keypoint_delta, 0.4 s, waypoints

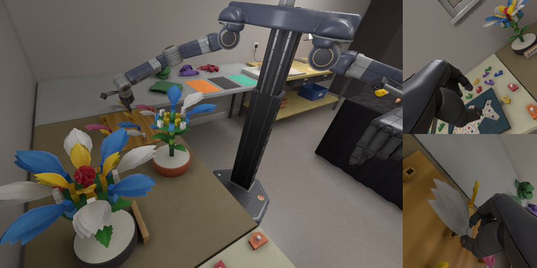R -368 557 1007, 23 96 15, -54 0 84, 3, tips 15 33 123, 16 59 125, 6 44 70, -10 40 62, -21 40 56. L 374 259 324, -30 94 -17, 82 35 46, 19, tips 15 -23 125, 15 -71 126, 7 -44 75, -10 -40 66, -21 -39 59. Base. Camera 625, 5 57 82, 100 -9 0

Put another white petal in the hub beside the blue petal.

R514418471491500518489500505t501507498i501492498m500500496r500500496l500500498 L500500500497499499504502503t500500500i500500500m500500500r500500500l500500500 B500500500
